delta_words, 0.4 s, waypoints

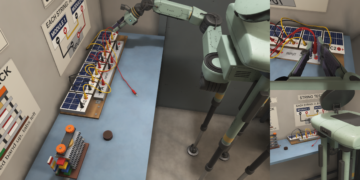R -120 656 1111, -76 65 2, 3 0 100, 11. Camera 806, 0 74 68, 100 1 0

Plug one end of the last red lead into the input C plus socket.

R left 15 down 51 away 9 tipaway 1 cw 8 tipleft 6 close 3
